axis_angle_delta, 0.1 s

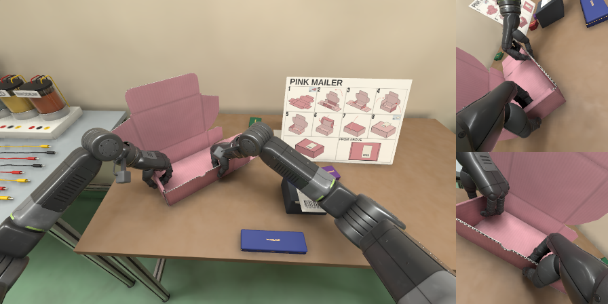R 525 35 37, -11 18 -98, 80 60 2, 0, tips 18 29 124, 21 40 122, 5 40 121, -10 43 56, -22 42 51. L 474 212 37, -1 7 -100, -53 85 7, 6, tips 16 -25 124, 20 -46 119, 4 -46 116, -10 -42 50, -22 -42 50. Base. Head 0 42. Camera 86 -2 544, 72 0 -69, 0 -100 0

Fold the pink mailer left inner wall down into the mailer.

right position: 0.1 -0.1 -1.1; rotation: -0.89 0.17 -0.43 0.6; thumb: 0.2 3.6 -1.6; index: -0.4 -1.1 -0.6; middle: -0.2 -1.1 -0.8; ring: 0.0 0.0 0.1; little: 0.0 0.0 0.0
left position: -0.4 0.4 -1.4; rotation: -0.37 0.90 0.23 1.2; gripper: 0.2; thumb: 0.0 -0.1 0.0; index: 0.0 0.5 -0.2; middle: 0.0 0.2 -0.1; ring: 0.0 0.0 0.3; little: 0.0 0.0 0.0
base: 0.0 0.0 0.0
